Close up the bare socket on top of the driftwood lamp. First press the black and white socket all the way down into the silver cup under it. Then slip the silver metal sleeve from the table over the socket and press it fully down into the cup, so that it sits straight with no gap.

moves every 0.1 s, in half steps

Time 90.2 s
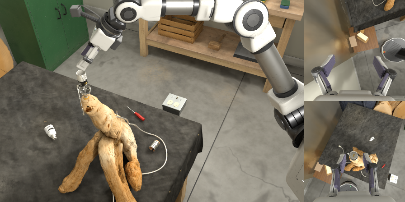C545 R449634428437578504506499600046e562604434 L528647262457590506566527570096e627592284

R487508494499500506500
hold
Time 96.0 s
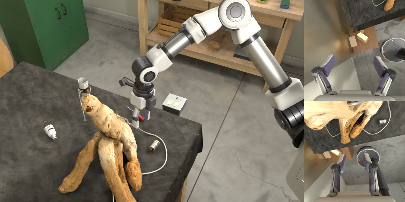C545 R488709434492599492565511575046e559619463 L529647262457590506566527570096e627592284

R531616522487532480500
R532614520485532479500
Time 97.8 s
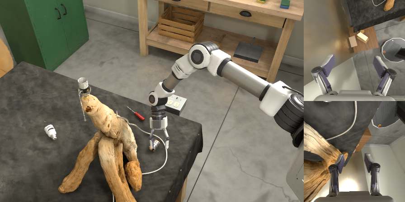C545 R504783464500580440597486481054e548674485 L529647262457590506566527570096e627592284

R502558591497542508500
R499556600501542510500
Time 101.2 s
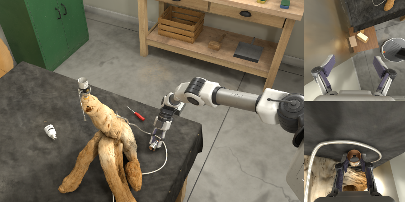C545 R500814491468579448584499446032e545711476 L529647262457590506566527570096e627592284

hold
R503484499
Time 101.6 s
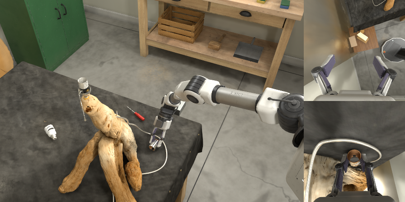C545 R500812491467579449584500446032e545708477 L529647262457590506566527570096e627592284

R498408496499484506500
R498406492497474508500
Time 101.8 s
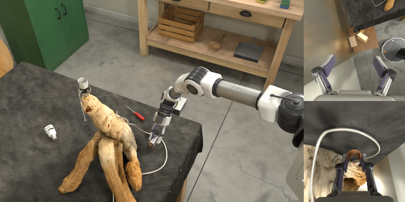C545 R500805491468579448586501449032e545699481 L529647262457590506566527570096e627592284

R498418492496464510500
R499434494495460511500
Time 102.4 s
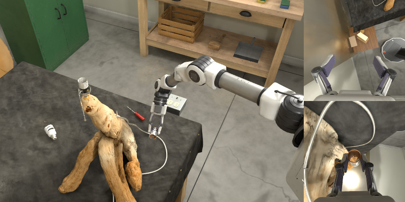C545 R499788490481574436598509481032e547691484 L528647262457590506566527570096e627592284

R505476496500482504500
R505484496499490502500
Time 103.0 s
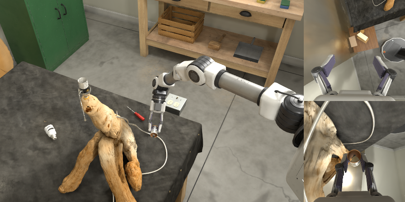C545 R499785490485574434599511490032e547691484 L529647262457590506566527570096e627592284

R502486497498492503500
R503476495499484506500
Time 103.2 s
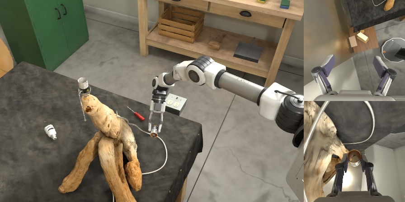C545 R499785490485573434599512491032e547691484 L529647262457590506566527570096e627592284

R504460493497472508500
R504448490496464510500
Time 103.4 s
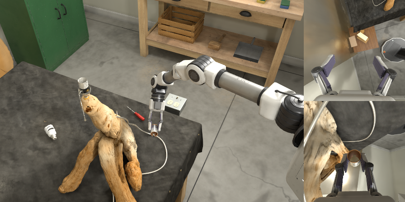C545 R499782490489573432599514499032e547690484 L529647262457590506566527570096e627592284

R502438489495458511500
R499432487494458513500
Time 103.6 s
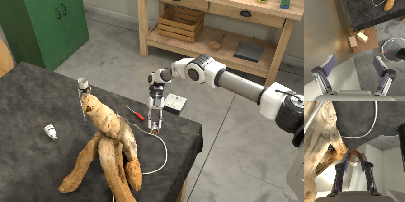C545 R499776489496572430598518512032e546689484 L529647262457590506566527570096e627592284

R496424483493458515500
R494416480494458517500
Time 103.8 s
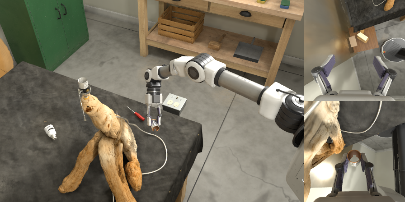C545 R498770488502570429594523525032e546686483 L529647262457590506566527570096e627592284

R489410476494460520500
R485406474493462522500
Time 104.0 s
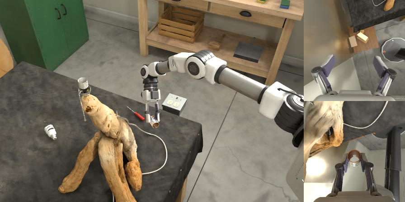C545 R497762486507570428588529536032e546682484 L529647262457590506566527570096e627592284

R483404471494464525500
R481404469495466527500
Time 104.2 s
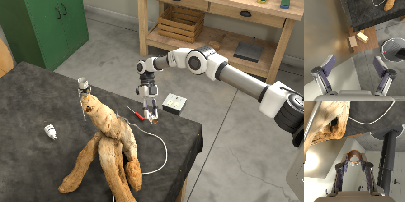C545 R495754484510569428581536546032e546677484 L529647262457590506566527570096e627592284

R478402467494468532500
R477404469494470532500
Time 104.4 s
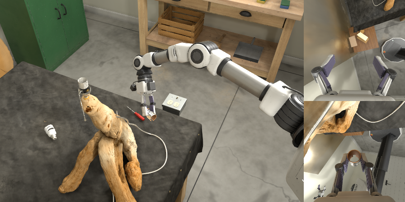C545 R492745481511569429572545554032e548671484 L529647262457590506566527570096e627592284

R477406469495472535500
R478408472495472535500
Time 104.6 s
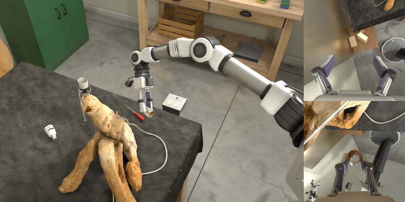C545 R490736479510569429561552559032e549666485 L529647262457590506566527570096e627592284

R476410474496474537500
R476412474497476536500
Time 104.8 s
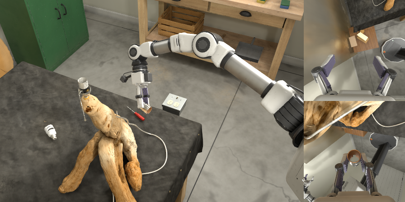C545 R487728476508569429549560564032e550661485 L529647262457590506566527570096e627592284

R475412472497478538500
R475414475497478538500
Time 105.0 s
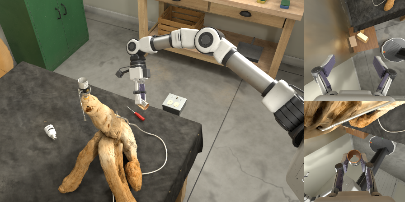C545 R484720474505570429537565566032e552657485 L529647262457590506566527570096e627592284

R474414477498478541500
R475416480499480539500
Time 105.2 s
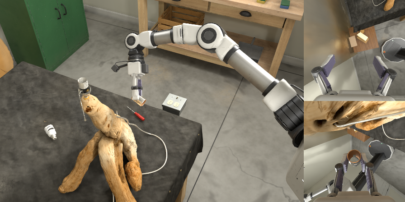C545 R481712472501570428522570568032e553654485 L529647262457590506566527570096e627592284

R472418480499480539500
R472416480498480541500
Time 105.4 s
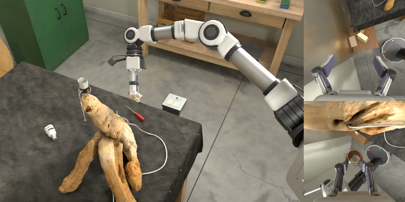C545 R479704470497570428509572569032e554650484 L529647262457590506566527570096e627592284

R472418480498482541500
R473418479498482541500
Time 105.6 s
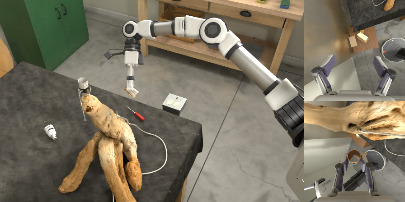C545 R475697469492569428495572569032e554647483 L529647262457590506566527570096e627592284

R473418479498482541500
R472418478498482541500
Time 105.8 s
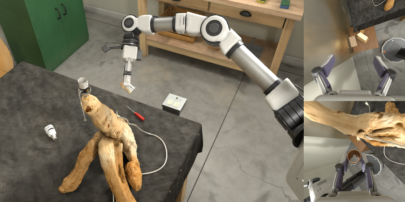C545 R472689467487567427481571568032e554645481 L529647262457590506566527570096e627592284

R470420476498484541500
R471420475500484542500
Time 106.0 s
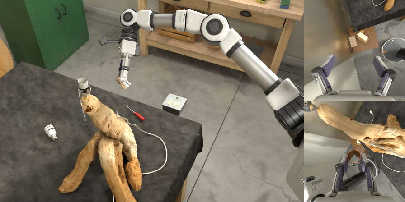C545 R469682465483565426468568567032e554642479 L529647262457590506566527570096e627592284

R472420473500484542500
R473422471501484540500
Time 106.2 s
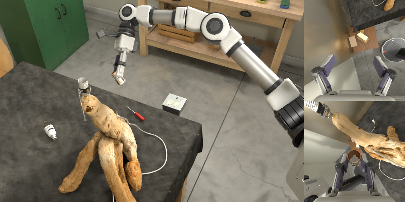C545 R466675463478563425456562565032e553640477 L529647262457590506566527570096e627592284

R474422470501482540500
R473424467501482543500
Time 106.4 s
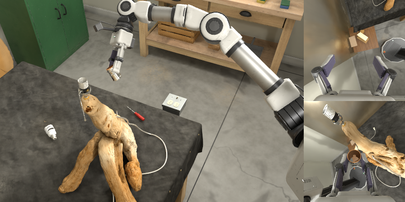C545 R463667460475560424444555562032e552638474 L529647262457590506566527570096e627592284

R476426464501484543500
R475428461501484540500
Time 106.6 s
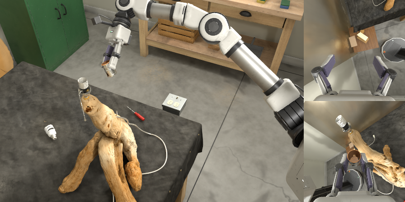C545 R460660457471557423434546559032e551636472 L529647262457590506566527570096e627592284

R477428457501484540500
R478428453502482542500
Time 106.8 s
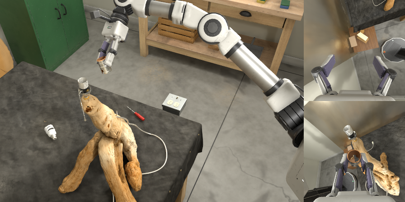C545 R458654453468553422425537555032e549635468 L529647262457590506566527570096e627592284

R480430450501484543500
R479432447502484542500
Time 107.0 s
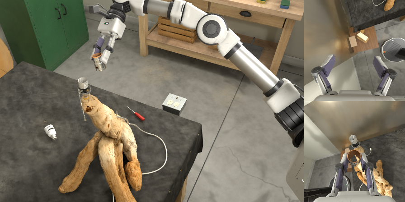C545 R455647449466550420418525551032e547634465 L529647262457590506566527570096e627592284

R479438440501484540500
R479448432502484539500
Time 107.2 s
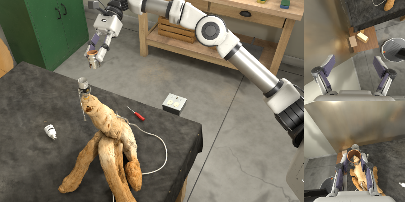C545 R453641444464546419413513547032e546633462 L529647262457590506566527570096e627592284

R480472433501488529500
R482494442502492520500
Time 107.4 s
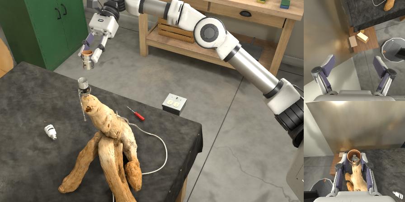C545 R450638437463542417410503543032e544632459 L529647262457590506566527570096e627592284

R489514458
R494520472500498504500
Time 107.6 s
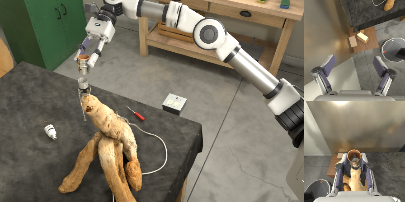C545 R448639433462541417409500541032e544631457 L529647262457590506566527570096e627592284

R501514487499500502500
hold
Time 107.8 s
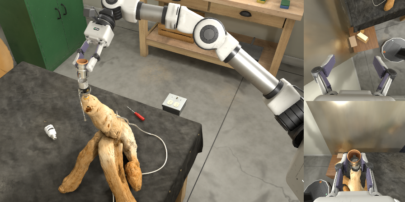C545 R447641431463541417409499541032e544631457 L529647262457590506566527570096e627592284

hold
hold
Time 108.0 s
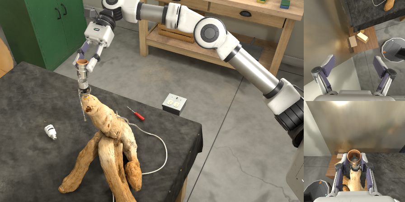C545 R447641432462540417409499541032e544631457 L529647262457590506566527570096e627592284

hold
hold
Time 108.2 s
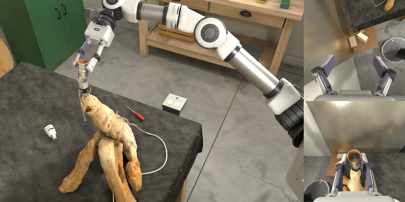C545 R448641431462540417409499541032e544631457 L529647262457590506566527570096e627592284

hold
R507500497
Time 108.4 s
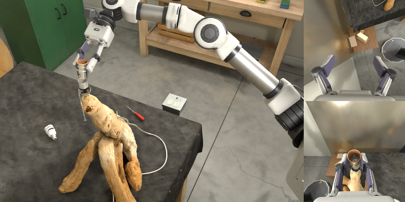C545 R447641431462541417409499541032e544631457 L529647262457590506566527570096e627592284

R508500498
L506498499
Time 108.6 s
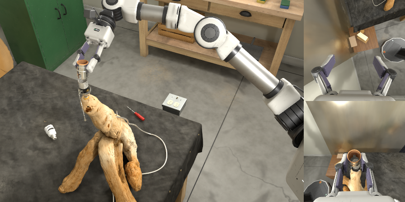C545 R448641431462540417409499541032e545631457 L529647262457590506566527570096e627592284

hold
hold
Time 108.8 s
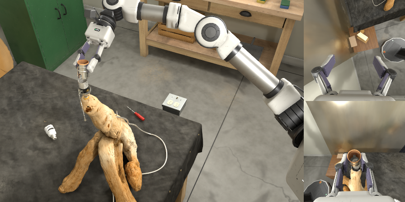C545 R448641431462540417409499541032e545630458 L529647262457590506566527570096e627592284

R505498496
R502502497500502500500
